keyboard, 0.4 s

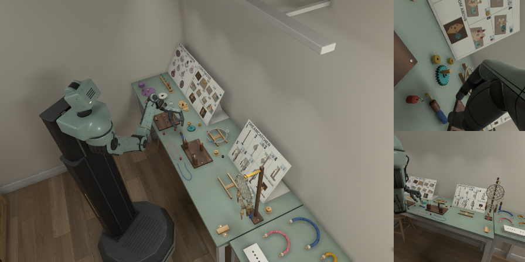R -230 1435 1533, 21 82 -54, 94 -2 33, 15, tips 20 32 149, 21 80 151, 8 53 89, -14 48 79. Base. Camera 1519, -5 70 71, 100 7 0

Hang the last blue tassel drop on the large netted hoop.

> d4 f16 s3 e1 x1
